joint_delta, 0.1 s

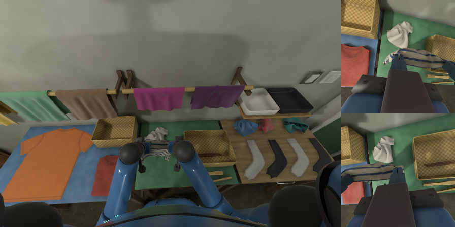R joints -36 -8 135 -15 -97 29, 412 -47 1035, 54 7 -84, 3 -100 -6, 2. L joints -21 -14 139 -7 -94 18, 414 114 1035, 53 -8 -84, -4 -100 6, 2. Torso joints 765. Base. Head -3 52. Camera 105 -4 1684, 62 -3 -78, -5 -100 0

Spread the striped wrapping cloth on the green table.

R492505513485495497503 L491498517485508500502 B500500500
